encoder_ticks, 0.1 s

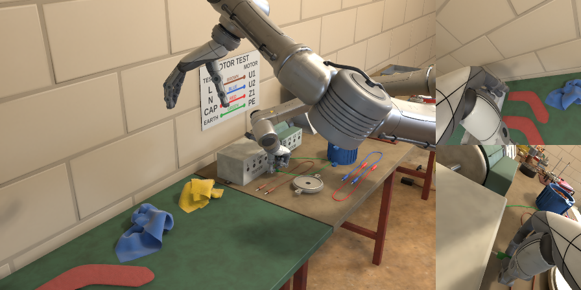R joints 74 23 -84 47 -117 99 -31, 695 -178 21, 11 -3 -99, -28 -96 0, 0, tips 18 43 122, 19 62 123, 7 49 68, -11 46 60. L joints 93 89 -60 87 -100 91 -135, 611 454 512, 0 0 -100, -89 -46 0, 104, tips 9 10 133, 25 -112 135, 6 -113 135, -11 -113 131. Torso joints 814. Camera 64 1250 833, 48 -77 -41, -85 -52 -2
2887,2310,1092,2583,720,3169,1699,0,18,43,122,19,62,123,7,49,68,-11,46,60,3104,3066,1360,3043,905,3082,509,104,9,10,133,25,-112,135,6,-113,135,-11,-113,131,814

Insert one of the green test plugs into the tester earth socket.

2878,2300,1089,2566,715,3156,1697,0,22,74,103,26,31,101,7,48,68,-11,46,60,3104,3066,1360,3042,905,3082,509,104,9,10,133,25,-112,135,6,-113,135,-11,-113,131,814
